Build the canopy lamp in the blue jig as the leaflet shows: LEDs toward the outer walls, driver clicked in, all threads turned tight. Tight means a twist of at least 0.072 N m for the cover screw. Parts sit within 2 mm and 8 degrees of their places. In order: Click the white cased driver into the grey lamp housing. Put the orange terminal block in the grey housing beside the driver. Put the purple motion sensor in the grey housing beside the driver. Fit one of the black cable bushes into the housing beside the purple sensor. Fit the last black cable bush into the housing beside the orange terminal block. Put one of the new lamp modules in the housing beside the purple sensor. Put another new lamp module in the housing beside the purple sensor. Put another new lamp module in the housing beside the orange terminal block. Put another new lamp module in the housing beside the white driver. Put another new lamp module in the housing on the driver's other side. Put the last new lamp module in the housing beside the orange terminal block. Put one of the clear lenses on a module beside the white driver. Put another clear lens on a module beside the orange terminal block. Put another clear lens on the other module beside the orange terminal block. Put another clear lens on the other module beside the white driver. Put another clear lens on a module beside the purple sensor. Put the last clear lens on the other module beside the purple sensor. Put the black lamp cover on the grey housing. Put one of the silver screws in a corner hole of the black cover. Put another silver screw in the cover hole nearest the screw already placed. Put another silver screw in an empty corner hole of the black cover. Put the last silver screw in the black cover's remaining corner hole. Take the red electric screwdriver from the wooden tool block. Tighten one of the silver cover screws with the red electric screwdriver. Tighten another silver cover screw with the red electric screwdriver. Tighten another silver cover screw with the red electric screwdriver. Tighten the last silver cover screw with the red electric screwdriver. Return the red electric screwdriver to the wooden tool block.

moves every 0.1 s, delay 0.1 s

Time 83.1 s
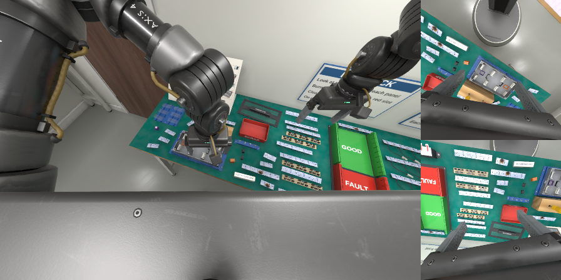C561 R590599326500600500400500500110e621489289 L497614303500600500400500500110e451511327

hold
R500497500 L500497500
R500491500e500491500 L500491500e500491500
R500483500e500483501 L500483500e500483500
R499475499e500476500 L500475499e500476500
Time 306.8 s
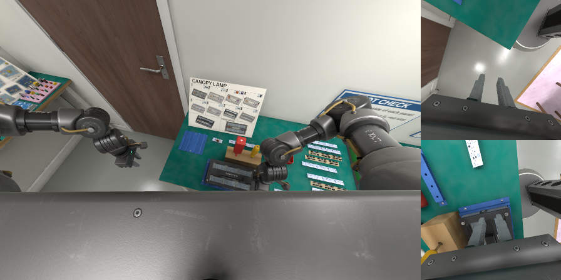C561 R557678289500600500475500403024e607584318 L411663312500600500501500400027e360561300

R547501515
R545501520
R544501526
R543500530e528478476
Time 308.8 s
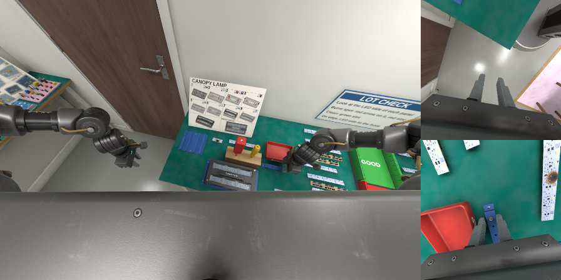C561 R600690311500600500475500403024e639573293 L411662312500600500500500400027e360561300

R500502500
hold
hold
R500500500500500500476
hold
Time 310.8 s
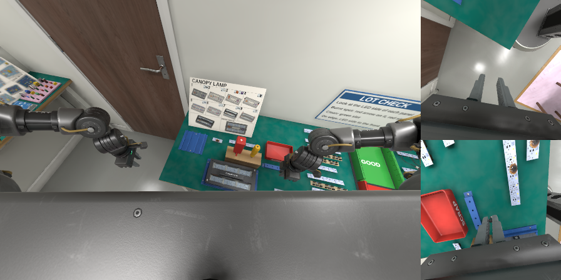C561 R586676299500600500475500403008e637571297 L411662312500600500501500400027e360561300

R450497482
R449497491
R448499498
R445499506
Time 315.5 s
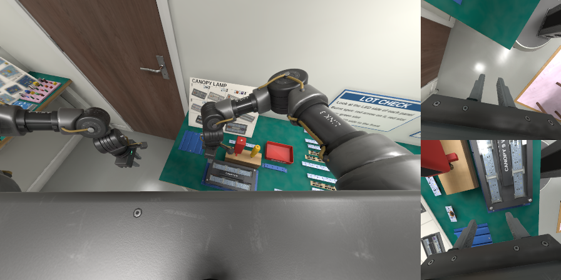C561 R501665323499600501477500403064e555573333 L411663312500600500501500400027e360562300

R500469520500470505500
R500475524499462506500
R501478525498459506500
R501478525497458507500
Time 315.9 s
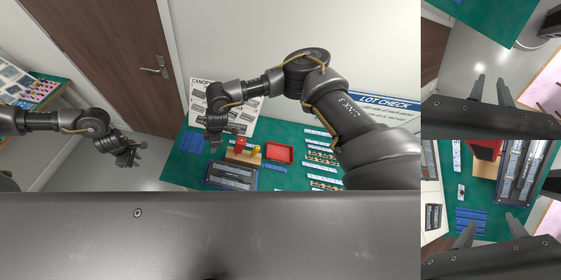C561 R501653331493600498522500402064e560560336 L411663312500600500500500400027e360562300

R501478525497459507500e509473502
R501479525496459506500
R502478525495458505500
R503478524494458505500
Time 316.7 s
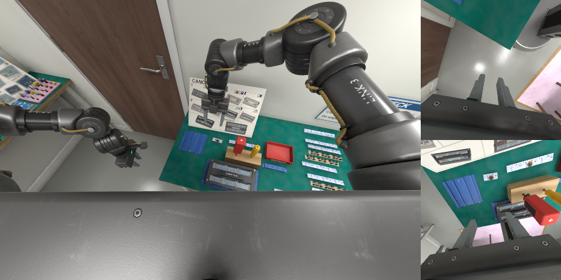C561 R503635351495596473598500482064e553541336 L411663312500600500500500400027e360561300

R502492508497484500500
R502496504
R502499501500498500500
hold
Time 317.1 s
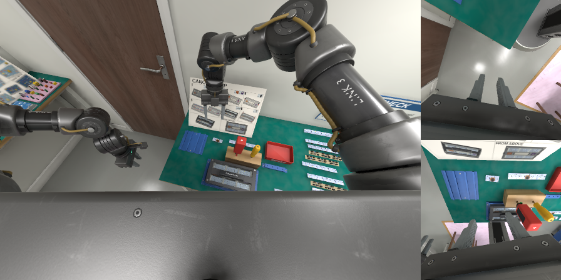C561 R504632355500595469600500501064e543537334 L411663312500600500500500400027e360562300

hold
hold
B500500499
B496500490
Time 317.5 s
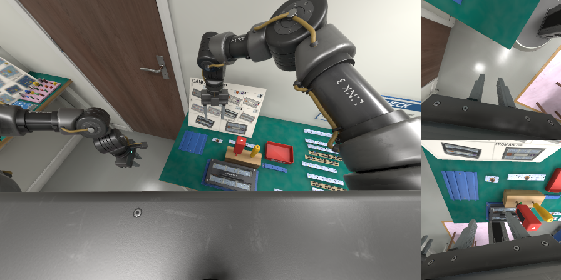C561 R503632355501595469600500502064e543537334 L411663312500600500501500400027e360561300

B489500473
L502499500 B482501456
R504499497 B478501447
R504498497 B476501445
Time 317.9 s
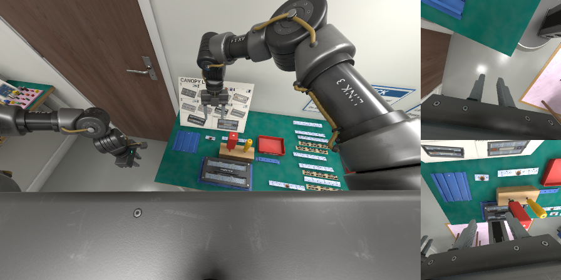C561 R504632354501595469600499501064e541537335 L411663312500600500500500400027e359561297

L501499499 B477501450
B481500458
B488500475
R497501502 L498501501
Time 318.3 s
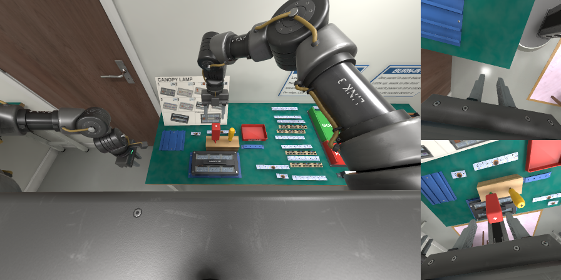C561 R504632355500595470600500501064e542537336 L411662312500600500501500400027e359562300

L498501500
hold
hold
hold
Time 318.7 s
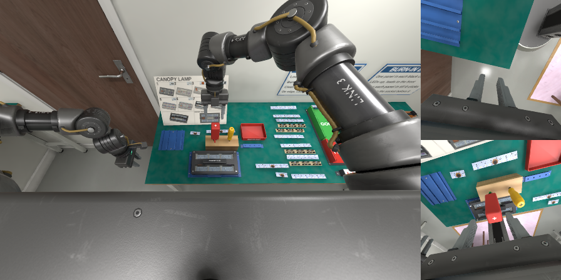C561 R504632355501595469600500501064e543537333 L411663312500600500500500400027e360561299

hold
hold
R499500500
hold
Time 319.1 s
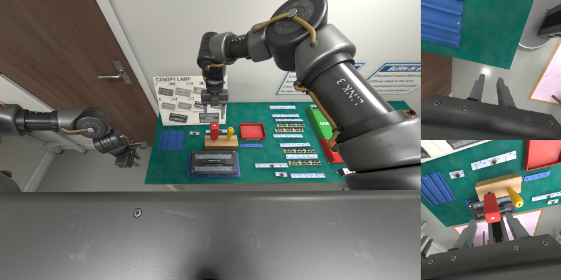C561 R503632355501595469600500501064e543537334 L411663312500600500501500400027e360562300

hold
R502512495
R503524491
R502530490
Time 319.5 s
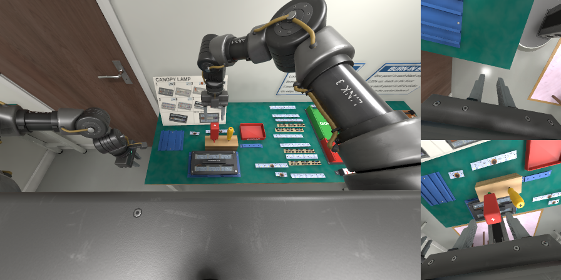C561 R504635354501595469600500501064e543538334 L411663312500600500501500400027e360562300

R501528492
R501527491
R500527491
R500527491
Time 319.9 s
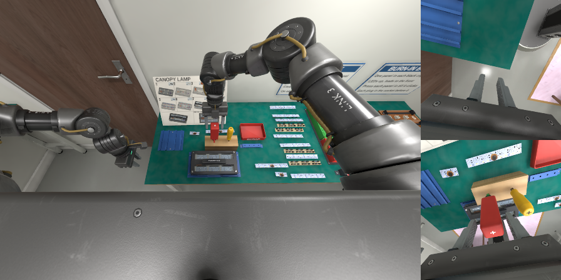C561 R504647350501595469600500501064e544546334 L411663312500600500501500400027e360562300

R501526492
R501518494
R500510497
R500503499
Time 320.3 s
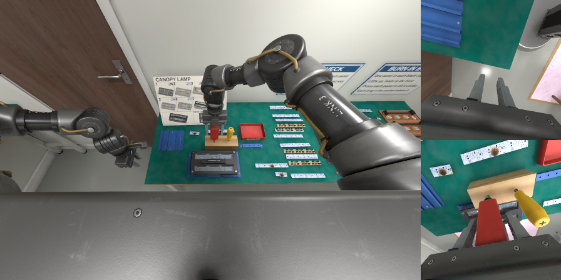C561 R504656347501595469600500501064e544554334 L411663312500600500501500400027e360562300

hold
hold
R500500500500500500460
R500500500500500500460
R500500500500500500460
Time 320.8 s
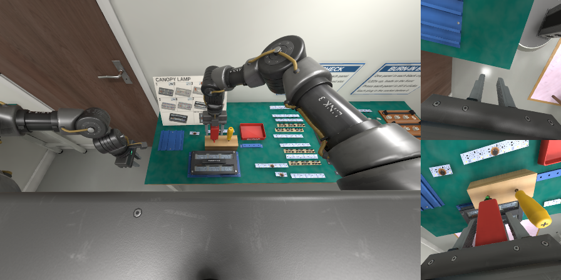C561 R504656347501595469600500501064e544554334 L411663312500600500501500400027e360562300

R500500499500500500460
R501500500500500500460
R501500500500500500490
R501500500500500500490
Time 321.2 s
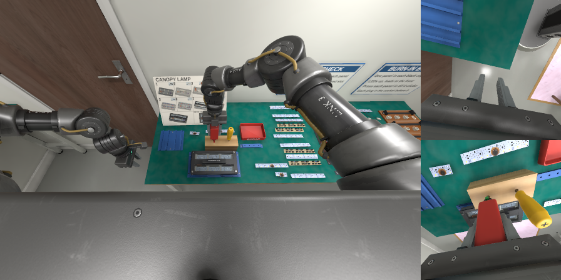C561 R504656347501595469600500501042e544554334 L411663312500600500500500400027e360562300

R500500499500501500490
hold
R500500500500500500500
hold
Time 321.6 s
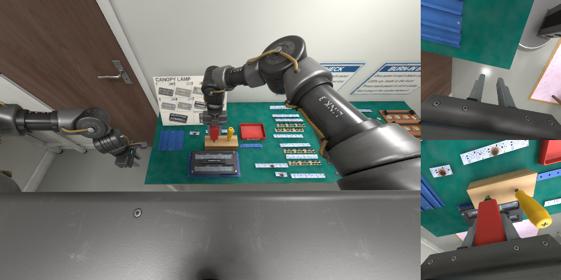C561 R504656347500595470600500501042e545554334 L411663312500600500500500400027e360562300

hold
hold
hold
R500487500
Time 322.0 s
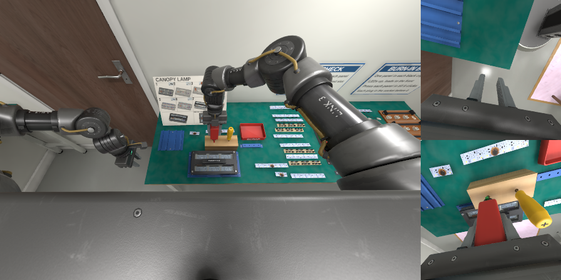C561 R504656347500595469600500501042e544554334 L411663312500600500501500400027e360562300

R500474500
R500465500
R500466499
R500465499
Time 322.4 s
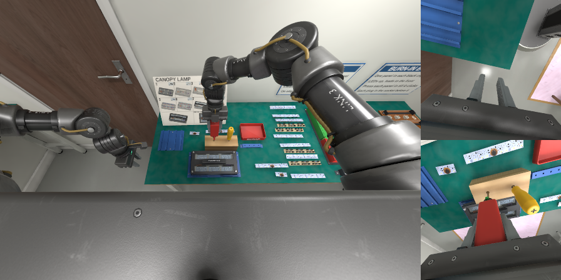C561 R504647347500595470600500501042e547548335 L411663312500600500500500400027e360562300

R501467497
R506472487500502500500
R513481475500504500500
R523492466499505500500e539492502
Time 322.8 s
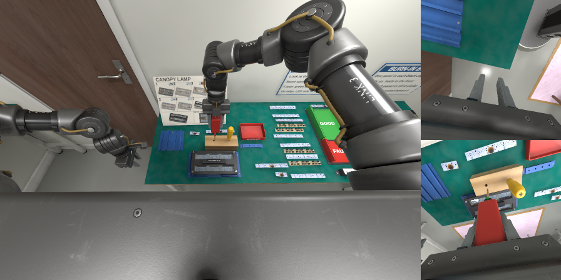C561 R506635343500595470600500499042e552539335 L411663312500600500501500400027e360561300

R531501466499505500500
R539506475
R544508488
R546510498
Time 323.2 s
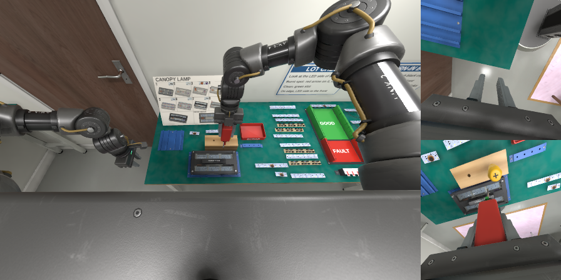C561 R518635332498595470600500494042e569537336 L411662312500600500500500400027e360561300

R542512502
R528513501
R512512500
R501507500
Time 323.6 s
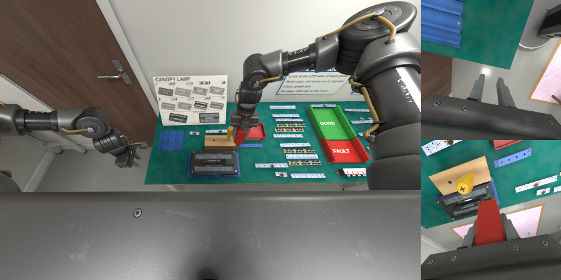C561 R533641332498595469600500494042e582540334 L411662312500600500501500400027e359561300

hold
hold
hold
R501499500
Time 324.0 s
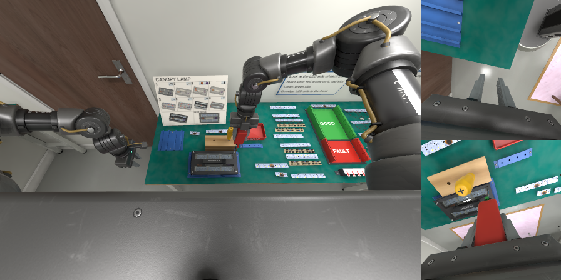C561 R533642332498595469600500494042e583542334 L411663312500600500500500400027e360561300

hold
hold
hold
R500504499500501500500
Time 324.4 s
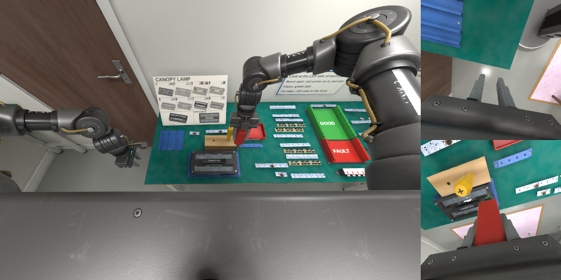C561 R533642332498595469600500494042e582541335 L411662312500600500501500400027e360561300

R500509498
R500510498
R500507499
R500505500
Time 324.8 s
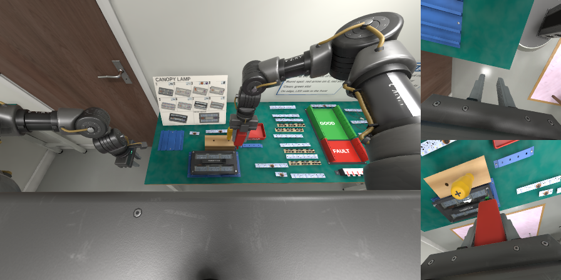C561 R533645332498595469600500493042e582544335 L411662312500600500500500400027e360561300

R500505500
R500505500
R501506500
R501507500
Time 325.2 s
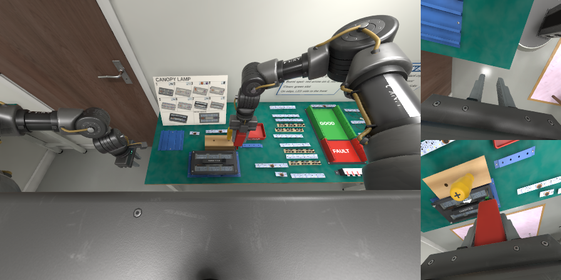C561 R533647332498595469600500493042e582545335 L411663312500600500501500400027e360561300

hold
hold
hold
hold
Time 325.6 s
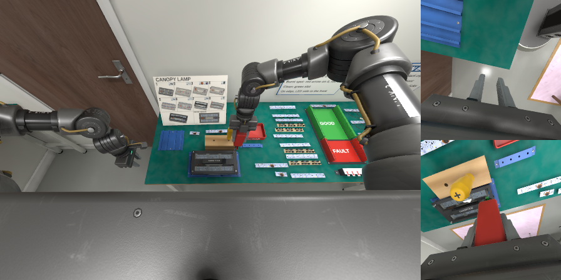C561 R533647333498595469600500493042e582545335 L411663312500600500501500400027e360562300

hold
hold
hold
hold
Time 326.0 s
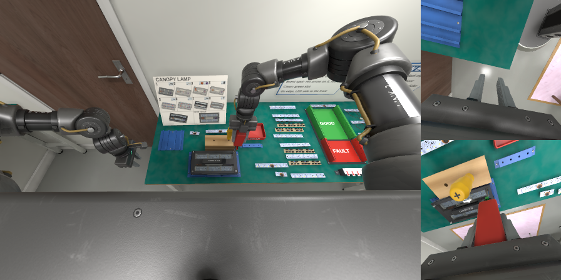C561 R533647332498595469600500493042e582545335 L411662312500600500500500400027e360561300

R501506500
hold
R501506500
R501507500
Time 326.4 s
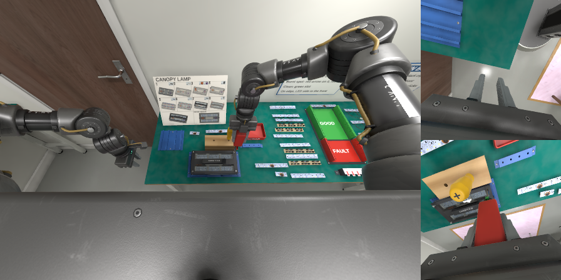C561 R533647332498595469600500493042e582546335 L411662312500600500500500400027e360561300

hold
hold
hold
R501507500
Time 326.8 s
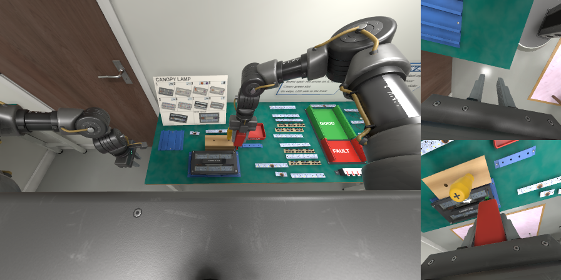C561 R533647333498595469600500493042e582546335 L411662312500600500501500400027e360561300

hold
hold
hold
R501507500
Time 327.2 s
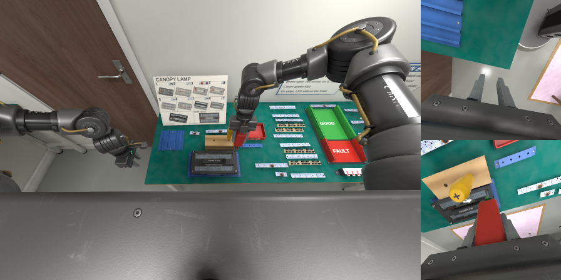C561 R533647333498595469600500493042e582546335 L411662312500600500501500400027e360561300

hold
hold
R501507500
hold
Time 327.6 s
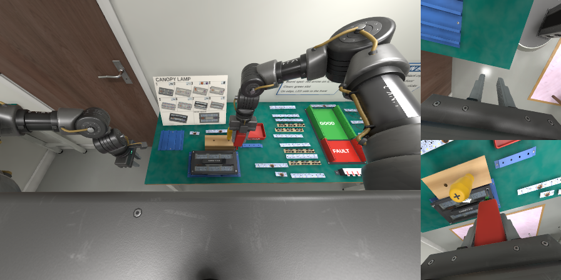C561 R533648333499595469600500494042e581546335 L411662312500600500501500400027e360561300

hold
hold
hold
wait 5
R501508500
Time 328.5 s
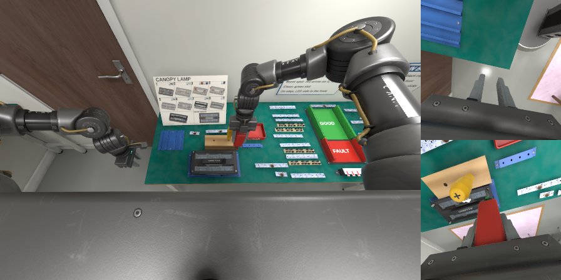C561 R533648333499595469600500495042e581546336 L411662312500600500500500400027e360561300

hold
hold
R501507500
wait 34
R501505500500498500500
R501502500500495500500
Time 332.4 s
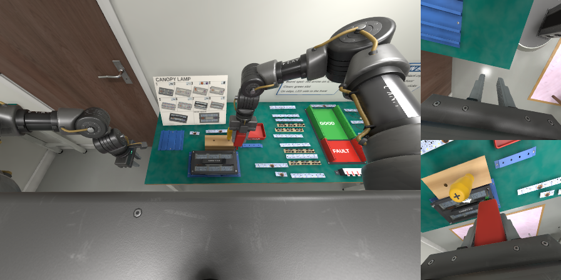C561 R533648333498595469600500494042e581546336 L411662312500600500501500400027e360561300

R501501500500494500500e495496501 Le500499500
R501499499501495500500
R501497499501497500500
R501493499
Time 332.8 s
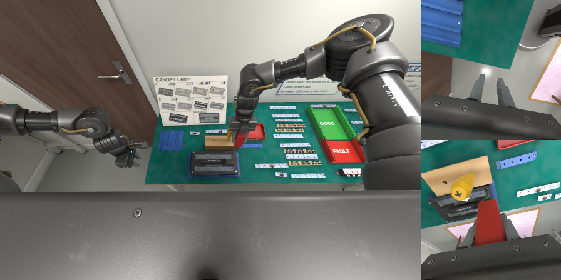C561 R533648332500595469600500501042e580545335 L411663312500600500501500400027e360561300

R500489500
R500486498
R500484487500501500500
R500483474500502500500
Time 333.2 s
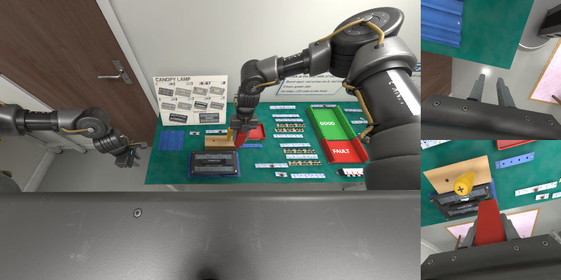C561 R533643331500595469600500501042e580542335 L411663312500600500501500400027e360561300

R500488461500503500500e513493497
R500494453499504500500
R499499449499505500500
R500501452499504500500
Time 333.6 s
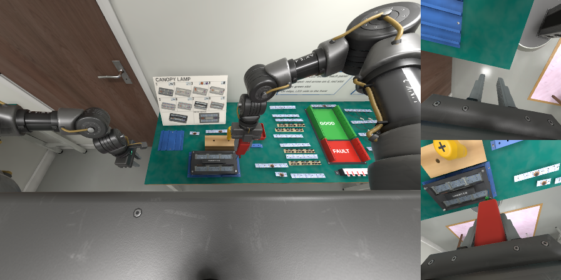C561 R533640315499595470600500497042e585540334 L411663312500600500500500400027e360561300

R500505469500502500500
R500508485499501500500
R500506496
R500502500
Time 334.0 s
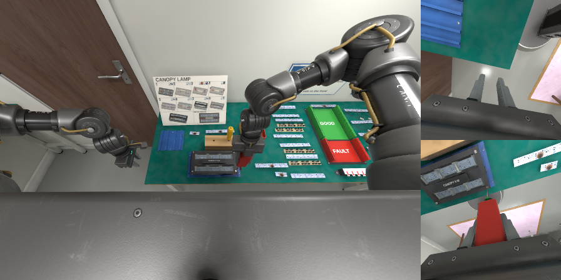C561 R533642304498595469600500493042e586544334 L411663312500600500501500400027e360561300

hold
hold
hold
R500504500
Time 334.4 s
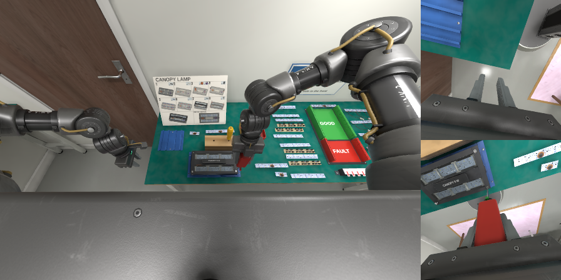C561 R533642304498595469600500493042e586545334 L411663312500600500501500400027e360561300

R499509501501500500500
R499510500
R500507500
R500505500
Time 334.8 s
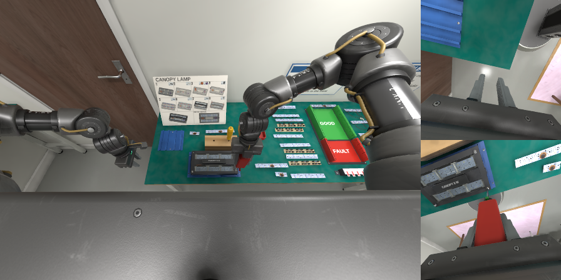C561 R533646304498595470600500493042e586548334 L411663312500600500501500400027e360561300

R500505500
R500506500
R500507500
R500508501
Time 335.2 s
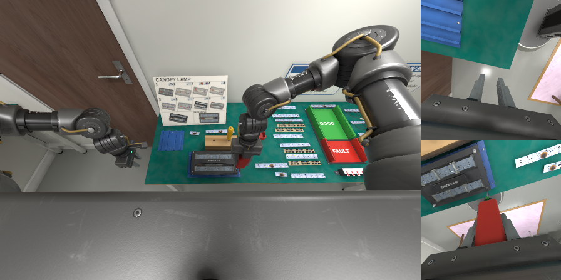C561 R533647304499595469600499493042e586549335 L411663312500600500501500400027e360562300

hold
hold
hold
hold
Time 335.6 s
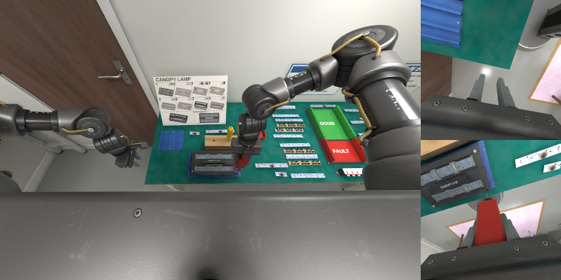C561 R533647304499595469600499494042e585549335 L411663312500600500501500400027e360562300

hold
hold
hold
hold
